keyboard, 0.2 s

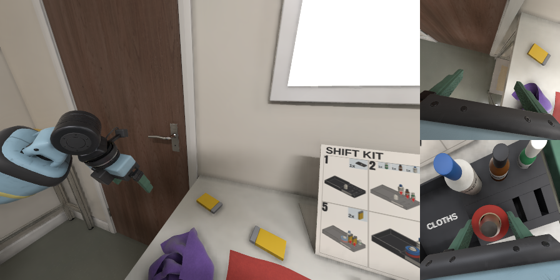R 502 364 -30, 12 96 24, 88 1 -47, 70. L -237 271 355, 13 91 40, 95 0 -32, 110. Base. Head 19 20. Camera 421, 0 34 94, 100 0 0

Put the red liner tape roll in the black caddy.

R> f6 x10
